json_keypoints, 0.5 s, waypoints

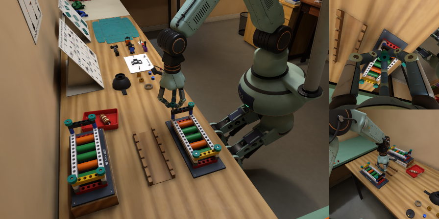R 453 147 121, 0 0 -100, -100 -9 0, 19, tips 0 -17 146, 16 9 146, -14 9 146. Base. Camera 647 838 683, -17 -75 -64, -97 25 -3
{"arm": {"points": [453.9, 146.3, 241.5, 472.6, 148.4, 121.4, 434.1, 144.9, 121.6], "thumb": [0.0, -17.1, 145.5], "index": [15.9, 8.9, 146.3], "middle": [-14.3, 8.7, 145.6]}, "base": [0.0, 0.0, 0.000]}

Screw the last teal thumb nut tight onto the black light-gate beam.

{"arm": {"points": [454.5, 147.5, 229.1, 465.7, 149.0, 109.0, 442.1, 146.8, 109.1], "thumb": [0.0, -3.2, 138.5], "index": [-5.1, -3.1, 133.3], "middle": [3.7, -0.3, 135.6]}, "base": [0.0, 0.1, 0.000]}
